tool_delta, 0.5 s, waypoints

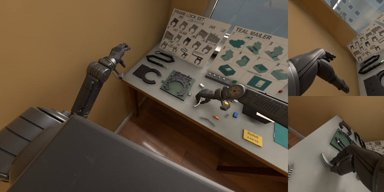R 339 561 316, 0 100 0, -74 0 67, 5, tips 12 28 105, 21 43 106, 6 46 105, -8 34 49, -18 34 43. L -96 367 483, 28 71 64, -28 70 -65, 81, tips 13 10 103, 18 -89 104, 3 -90 105, -11 -90 102, -24 -88 86. Base. Camera 1364, 0 84 54, 100 0 0

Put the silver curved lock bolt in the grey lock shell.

R492570454500500497495t505519493i497493498m499494497r500501499l500501499 L500500500500500500500t500500500 B500500500
